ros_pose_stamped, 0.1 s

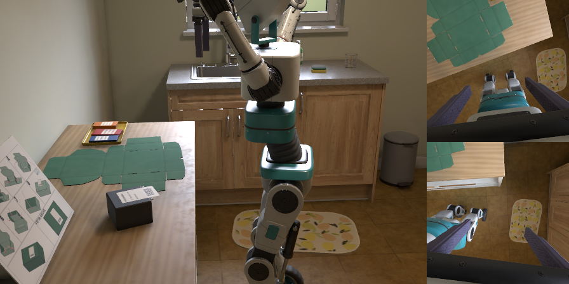R 240 -369 382, 0 0 -100, 0 -100 0, 128. L 305 -2 410, 0 0 -100, 0 -100 0, 128. Base. Camera -65 1835 727, 17 -92 -35, -98 -17 -2
right_pose: {position: {x: 0.2399, y: -0.3692, z: 0.3823}, orientation: {x: 1.000, y: 0.000, z: -0.001, w: 0.000}}
right_gripper: {position: 0.1280}
left_pose: {position: {x: 0.3053, y: -0.0021, z: 0.4101}, orientation: {x: 1.000, y: 0.001, z: 0.000, w: 0.002}}
left_gripper: {position: 0.1280}
base: {forward: 0.0000, left: 0.0000, turn_left: 0.000}

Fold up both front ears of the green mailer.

right_pose: {position: {x: 0.2397, y: -0.3692, z: 0.3823}, orientation: {x: 1.000, y: 0.000, z: 0.000, w: 0.000}}
left_pose: {position: {x: 0.3051, y: -0.0022, z: 0.4101}, orientation: {x: 1.000, y: 0.001, z: 0.000, w: 0.001}}
base: {forward: 0.0000, left: 0.0000, turn_left: 0.108}
